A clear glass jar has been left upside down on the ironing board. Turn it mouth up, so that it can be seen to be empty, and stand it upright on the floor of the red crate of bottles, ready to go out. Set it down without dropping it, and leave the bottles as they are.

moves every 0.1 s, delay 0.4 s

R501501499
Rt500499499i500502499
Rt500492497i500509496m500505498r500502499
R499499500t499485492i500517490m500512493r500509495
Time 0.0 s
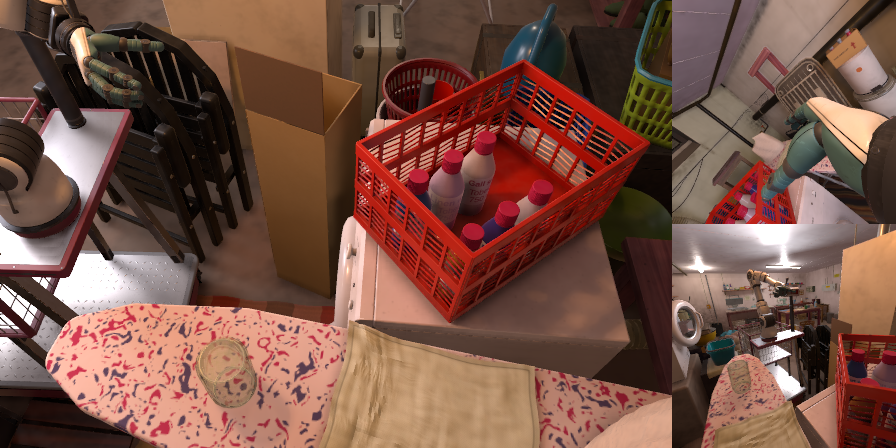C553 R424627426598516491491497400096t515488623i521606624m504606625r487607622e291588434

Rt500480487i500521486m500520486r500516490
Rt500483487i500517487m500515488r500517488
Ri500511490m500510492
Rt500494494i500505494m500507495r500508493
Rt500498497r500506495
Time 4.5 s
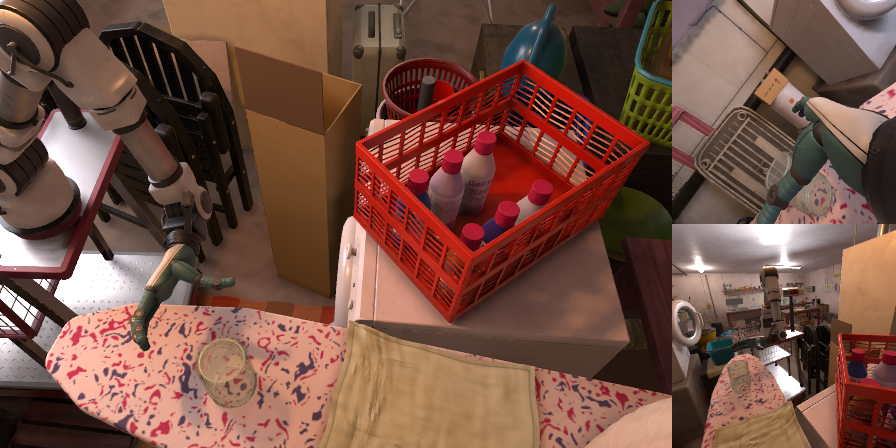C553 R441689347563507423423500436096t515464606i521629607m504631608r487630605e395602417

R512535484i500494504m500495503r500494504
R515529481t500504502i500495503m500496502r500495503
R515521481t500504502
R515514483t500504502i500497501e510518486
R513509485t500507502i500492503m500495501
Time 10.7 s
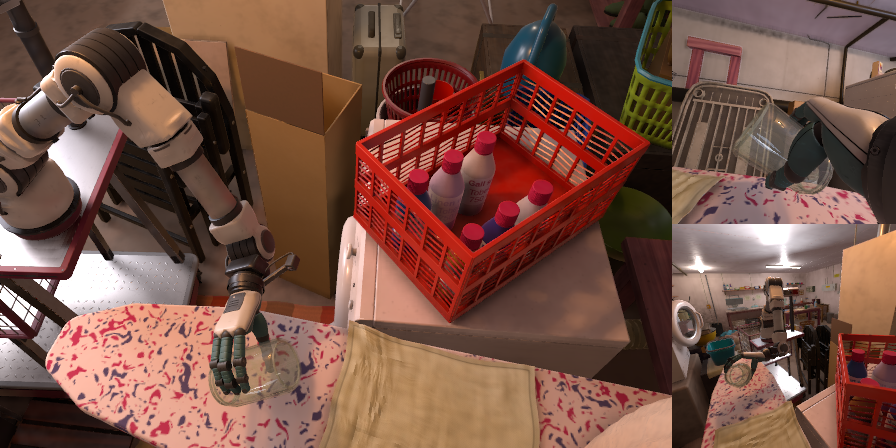C553 R467703328522558421469428438076t514500624i521591625m504592625r488594622e412618414

R500498507499500520500
R499498506499500519500
R499498506499500519500
R499498506499500519500
R500498507499500519500t502539496r500494500
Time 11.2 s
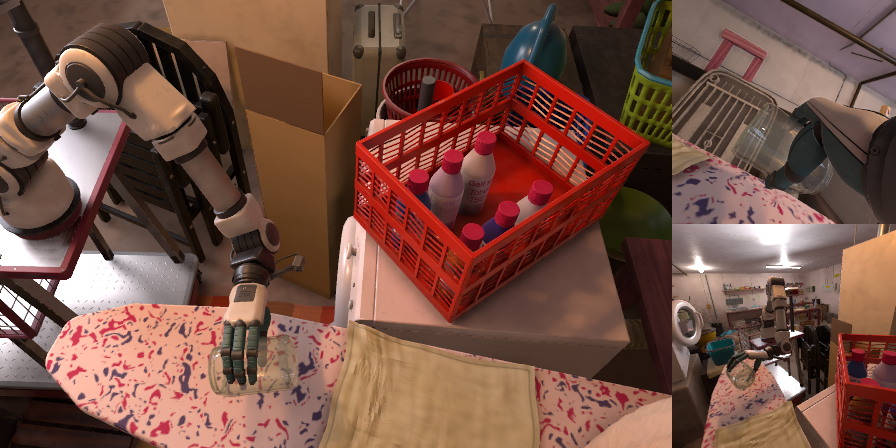C553 R467703331501561421497421439076t514500624i521591625m504592625r488594622e413618417

R500498507499500519500
R500498506499500519500
R499499506499500519500
R499499506499500519500
R499499506499500519500
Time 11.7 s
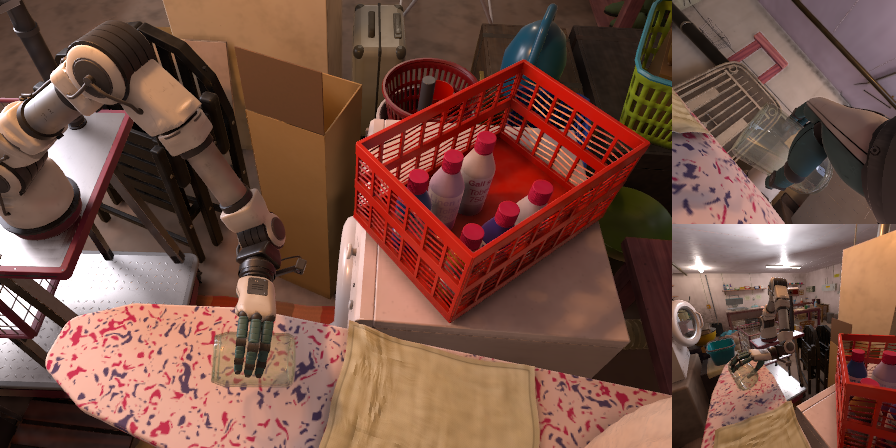C553 R466703333480556420525424440076t515500624i521591625m504592625r488594621e414619420

R499498505499500519500
R499498505499500519500
R499499505499500519500
R500500505499500519500
R500500505499499519500
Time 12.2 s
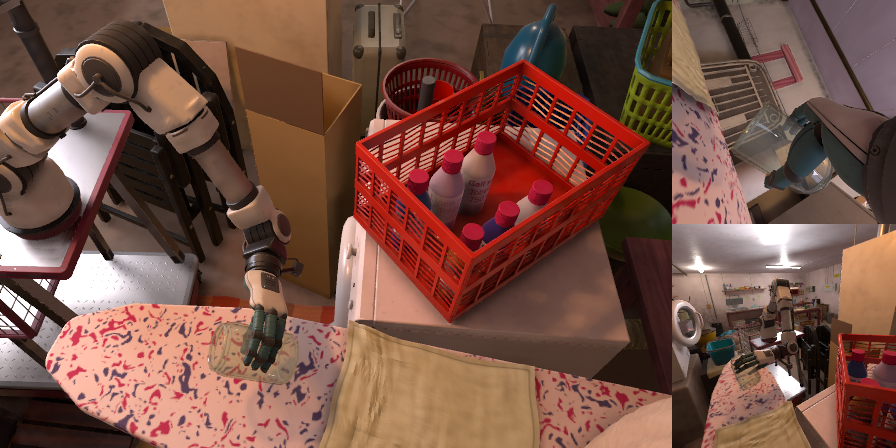C553 R465703336462545419550436441076t516500624i521591625m504592625r488594621e416621423

R499500504499499519500
R498500503499500519500
R499501503499500519500
R499503503499500518500e505507499
R498505503499500518500
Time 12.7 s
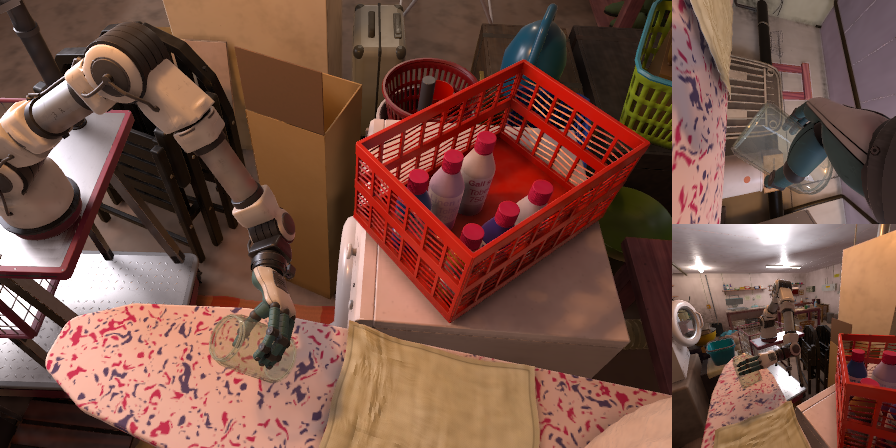C553 R465703338449527418570457443076t516500624i521591625m504592625r488594621e418623425

R498506502499500518500
R499506502499500516500t499539496i500479500m500489499r500493501
R499506501499500514500
R499508501499500513500
R499510501500500511500
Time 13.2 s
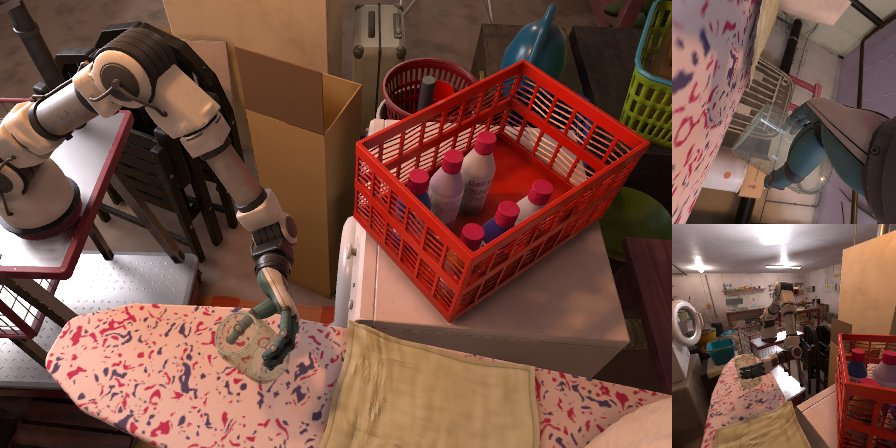C553 R464705339443507418580482443076t516500624i521591625m504592625r488594621e421626425

R499513501500500508500
R499514500t498539496r500494500
R499511500
R499506500500500500500
hold
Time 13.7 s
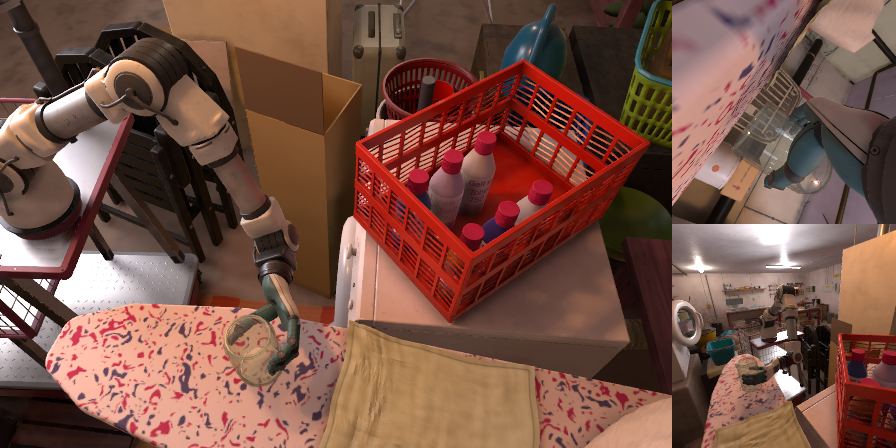C553 R464711339443494418582500443076t516500624i521591625m504592625r488594622e424632426

R499498501
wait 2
R499501501
R499503501
R499504501
R499504500
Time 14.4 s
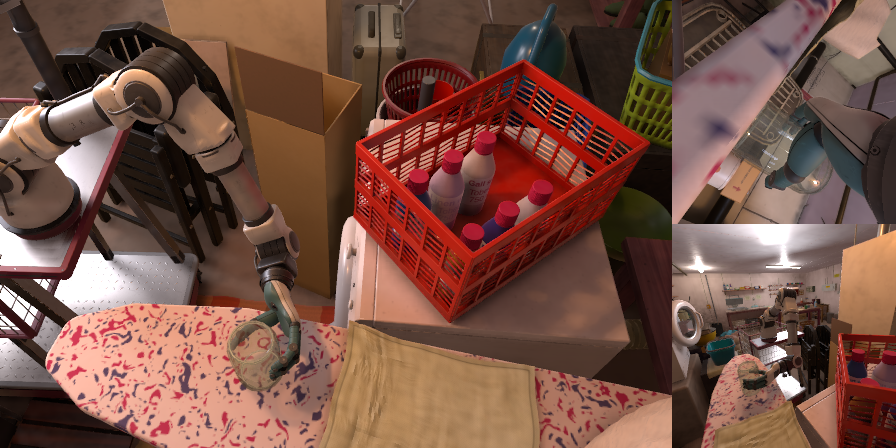C553 R464714339443493418582500443076t515500624i521591625m504592625r488594622e426635425

R499498501
R499497501
hold
Rt502538496m500488499
hold
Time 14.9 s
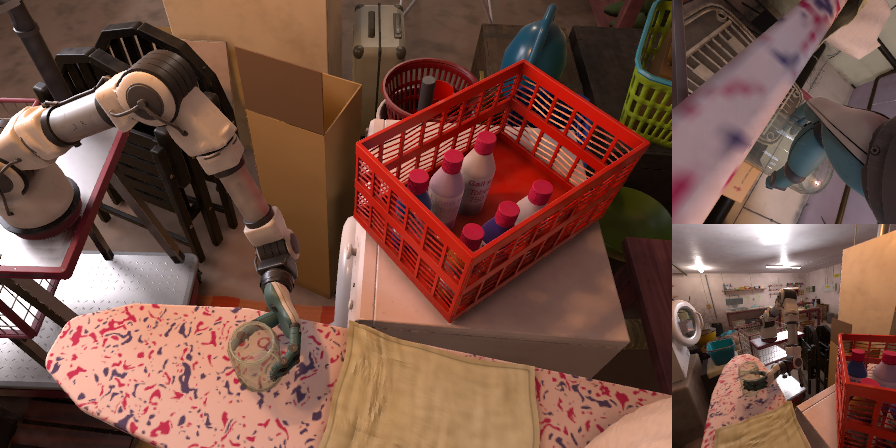C553 R464716339443493418582499443076t513500624i520591625m503592625r487594621e426636425

hold
Rt500529499i500484501m500491500r501495501
Rt500510501i500495501m500497500r500498500
Rt499499500i500501500m500501500r500501500
Rt499497500i500503500m500503500r500503500
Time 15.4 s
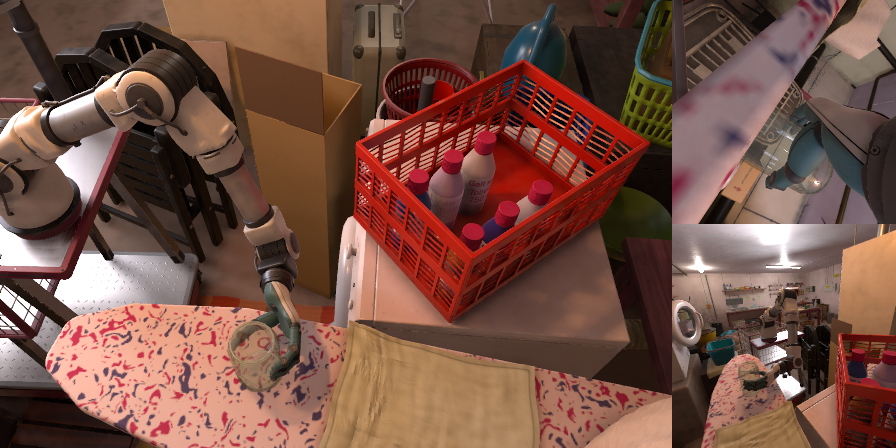C553 R464715339443493418582500443076t515500624i521591625m504592625r487594621e426636426

R500494502502497499500t499496500i500505500m500505500r500505500
R500490504504495498500t500487498i500510500m500516499r500516498
R499489504506493496500t501482494i500519494m500519496r500517496
R499490504510491495500t501487495i500515494
R499489503513491494500i500509495
R499489504515491493500t500499499i500506496
R499489503517491492500
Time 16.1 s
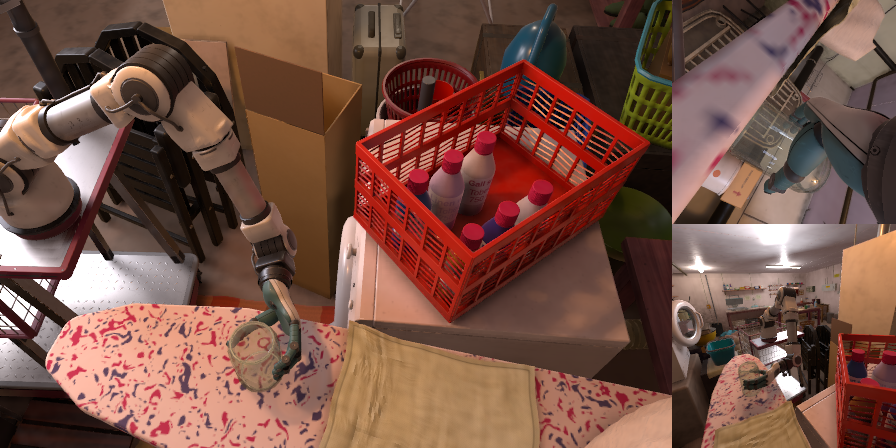C553 R465714340447498415585501447096t514489623i521602625m504603625r488605621e423630426

R499489502517491493500i500505497
R498489502518492494500
R498489502518492494500
R498489501518493494500
R498490500519493495500
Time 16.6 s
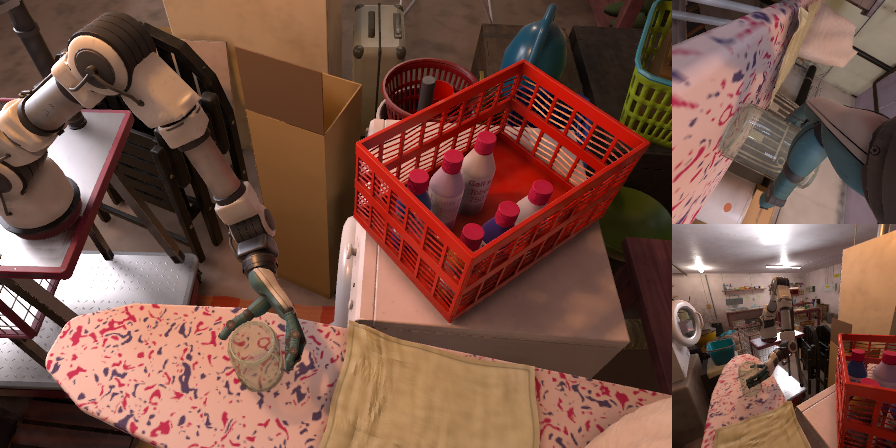C553 R465710341463525411593501462096t515480619i521611622m504614621r488614618e409613422

R498491500519493496500
R498491499519493496500
R498492500519494496500
R498492499519494497500
R498493498519494497500
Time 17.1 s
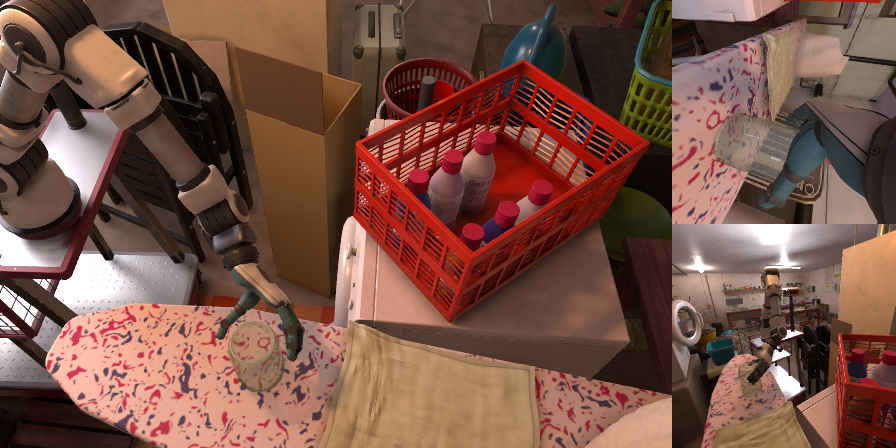C553 R466707342479556420597502476096t515480619i521612622m504614621r488614618e393600416

R498495498520494498500
R498494497520495498500
R499494498520495499500
R498495498519495499500
R498496498519494499500e507506491
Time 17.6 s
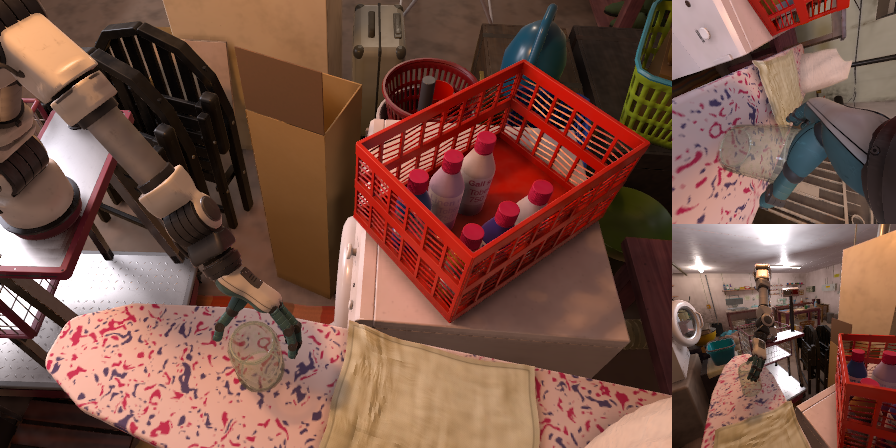C553 R465705342491581442599503488096t515480619i521612622m504614621r488614618e383595410

R498497496518495500500e507508487
R499499498516496501500e508509486
R498498498514497501500e506509485
R498498499512497500500e505508486
R498499498510498500500
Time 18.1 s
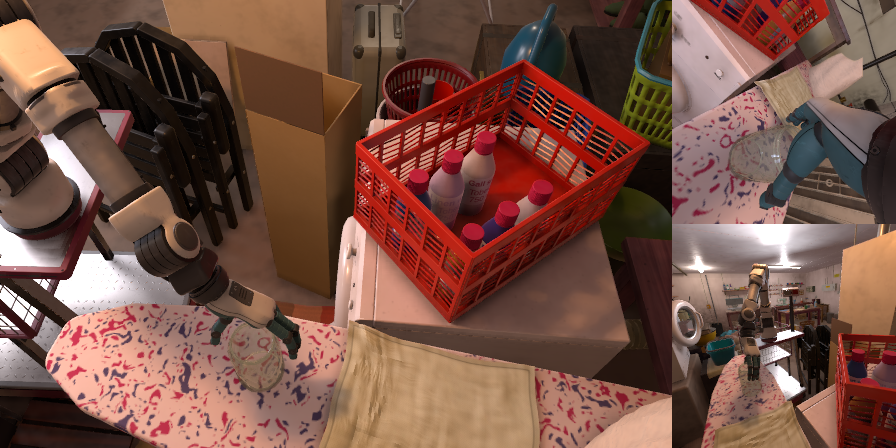C553 R465704341496596473600503499096t515480619i521612622m504614621r488614618e385597407

R498500498508498501500
hold
hold
hold
Rt500506503i500490504m500495503r500495503
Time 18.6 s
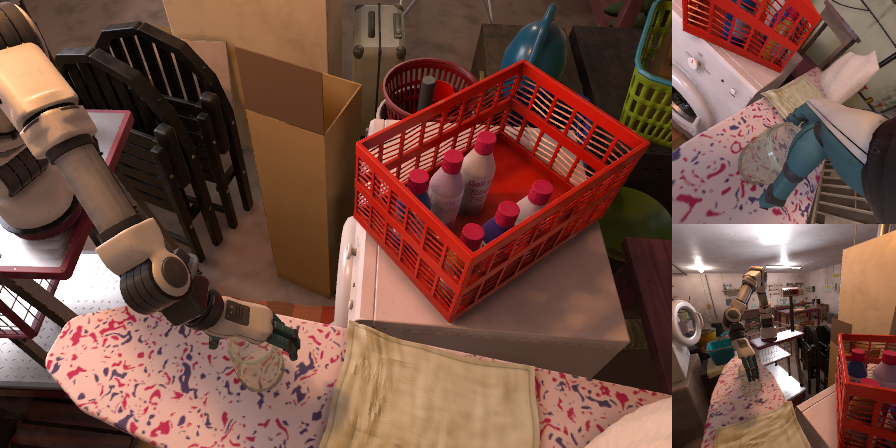C553 R465704341496600495600504505096t515480619i521612622m504614621r488614618e388601400

hold
Rt500505503m500495503r500494503
Rt500504502i500495501m500495502r500494502
Rt500503502i500497500m500495501r500494501
Rt500505502i500497500m500495501
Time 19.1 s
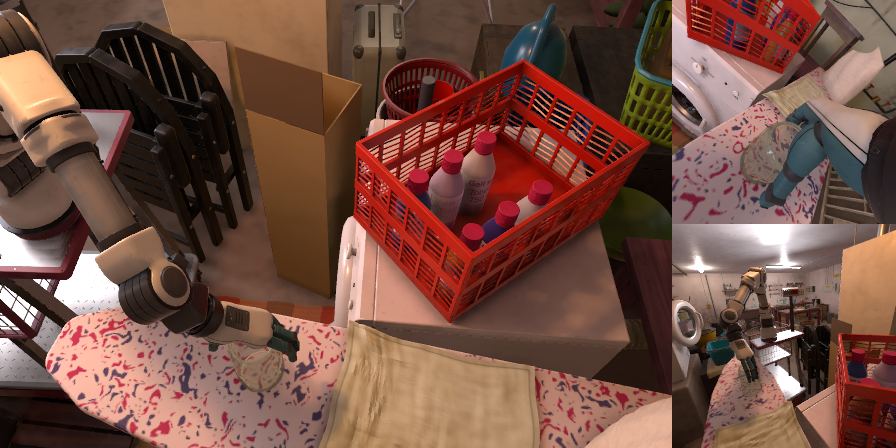C553 R465704340495600497600505506096t515484621i521604625m504611623r488611620e388602400

Ri500497499m500495500r500495500
Rt500505501i500496499m500494500r500495500
Rt500505501i500496500m500495500r500495500
Rt500506500i500494500m500494500r500495500
Rt500505500i500493500m500495500r500495500
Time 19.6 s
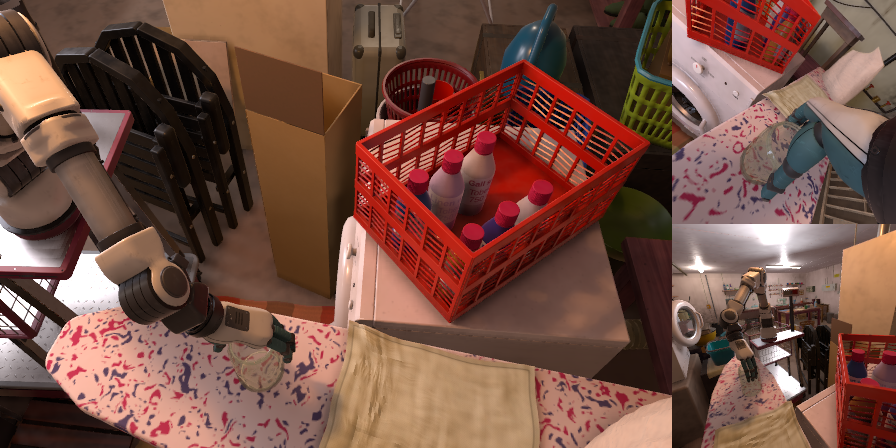C553 R465704340495600497600505506096t515489624i521598626m504603625r488603622e388602400

Rt500505500m500495500r500495500
Rt500499500i500501500m500495500r500495500
Rm500495500r500495500
Rm500495500r500495500
Rm500495500r500495500
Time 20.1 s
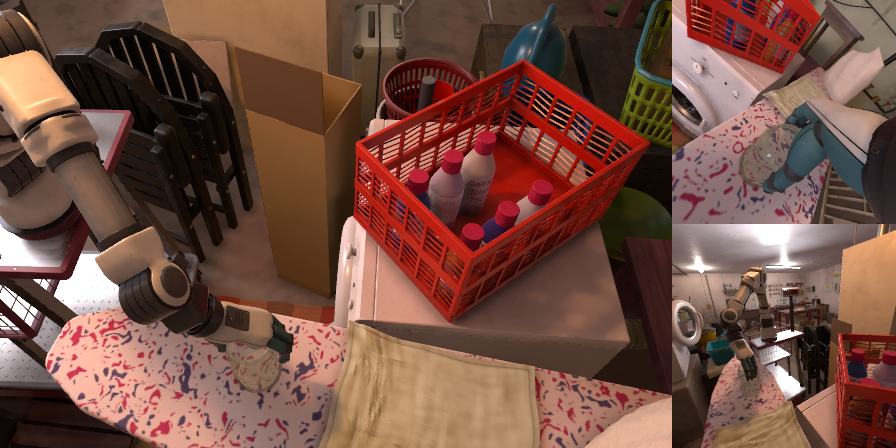C553 R465704340495600497600505506083t515495624i521591625m504595625r488595621e388602400

Rm500495500r500495500
Rt500508501i500495500m500499500
Rt500523502i500487501m500496500
Rt501537500i500480500m500492499
Rt501539499i499479500m500488499r500494500
